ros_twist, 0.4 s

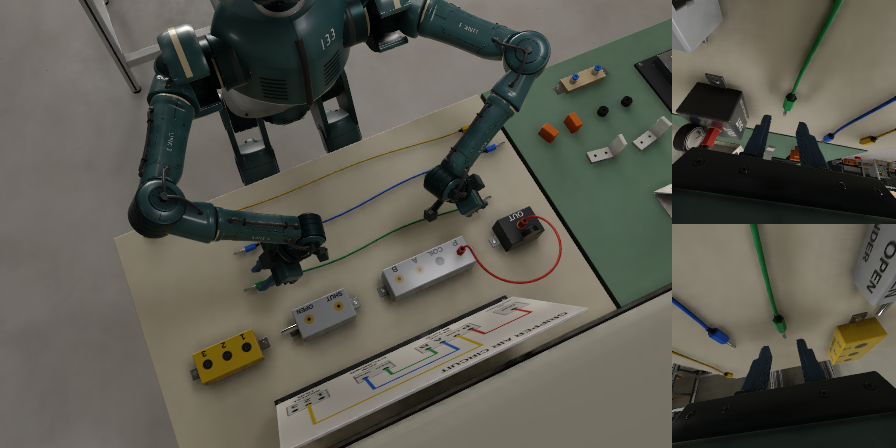R 416 -237 57, -2 -61 -79, 100 -3 0, 36. L 433 313 54, 2 61 -80, -100 2 -1, 36. Base. Camera 816 -213 1267, -35 14 -93, 40 92 -1

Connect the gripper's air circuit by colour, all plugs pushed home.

right_twist: {linear: {x: -0.002, y: 0.001, z: -0.076}, angular: {x: 0.01, y: 0.00, z: 0.01}}
right_gripper: {position: 0.036}
left_twist: {linear: {x: -0.008, y: 0.002, z: -0.077}, angular: {x: -0.02, y: 0.00, z: -0.02}}
left_gripper: {position: 0.036}
cmd_vel: {linear: {x: 0.000, y: 0.000}, angular: {z: 0.000}}
